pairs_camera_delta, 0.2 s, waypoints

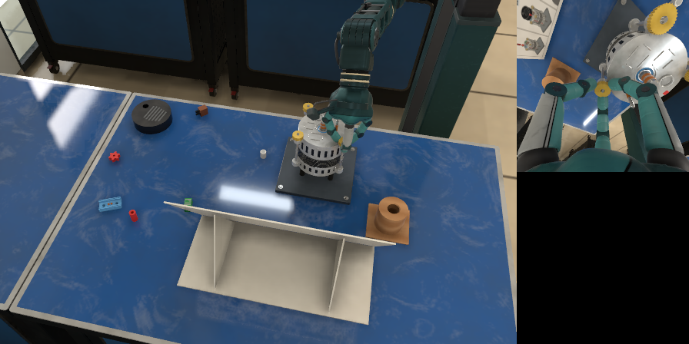R 197 -72 1089, 2 63 78, 13 -77 62, 21, tips 0 -20 151, 16 9 151, -16 9 151. Base. Camera 981, -1 -63 -78

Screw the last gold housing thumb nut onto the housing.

position x=+0 y=+0 z=-1 rotation rx=-0.2 ry=+2.5 rz=+3.8 grip=+1 thumb thumb_x=+0 thumb_y=-1 thumb_z=+0 index index_x=+1 index_y=+0 index_z=+0 middle middle_x=-1 middle_y=+0 middle_z=+0 | base forward=+0 left=+0 turn_left=+0.0
